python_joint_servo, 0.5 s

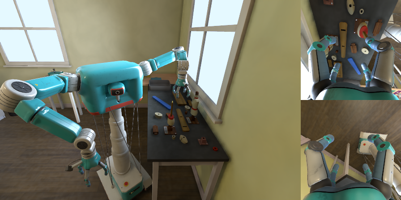R joints 94 62 -120 106 -86 48 97, 427 -307 132, 0 -1 -100, -77 63 -1, 102, tips 0 -58 123, 58 0 123, 0 58 123, -58 0 123. L joints 101 97 -94 126 -75 85 -29, 340 387 336, -2 7 -100, 24 -97 -8, 91, tips 0 52 123, 53 0 123, 0 -53 123, -52 0 123. Torso joints 522. Base. Camera 937 -353 754, -71 54 -45, 60 80 1
right.servo_j([1.635, 1.076, -2.097, 1.855, -1.505, 0.841, 1.685])
right.gripper.move(0.102)
right.move_thumb(0.000, -0.058, 0.123)
right.move_index(0.058, 0.000, 0.123)
right.move_middle(0.000, 0.058, 0.123)
right.move_ring(-0.058, 0.000, 0.123)
left.servo_j([1.765, 1.689, -1.647, 2.204, -1.309, 1.486, -0.511])
left.gripper.move(0.091)
left.move_thumb(0.000, 0.052, 0.123)
left.move_index(0.053, 0.000, 0.123)
left.move_middle(0.000, -0.053, 0.123)
left.move_ring(-0.052, 0.000, 0.123)
torso.move(0.522)
base.move(0.000, 0.000, 0.000)

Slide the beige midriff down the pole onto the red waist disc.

right.servo_j([1.636, 1.076, -2.098, 1.856, -1.507, 0.841, 1.687])
right.gripper.move(0.103)
right.move_middle(0.000, 0.058, 0.124)
left.servo_j([1.665, 2.096, -1.645, 2.168, -1.357, 1.453, -0.903])
left.gripper.move(0.092)
